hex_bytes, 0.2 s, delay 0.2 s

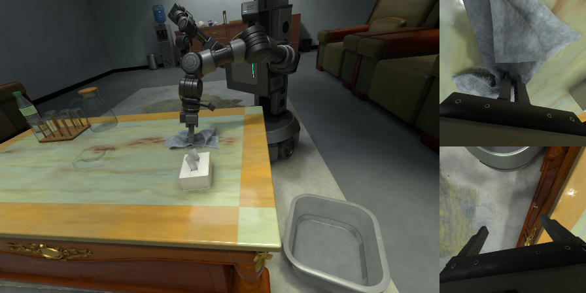R -212 280 1249, -1 100 0, 33 0 -94, 110. L -168 396 716, -18 98 -11, 19 -7 -98, 8. Camera 875, -6 53 85, 99 12 0

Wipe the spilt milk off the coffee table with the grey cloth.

8007FF80080080080000068A7DE84D7E3793802F54
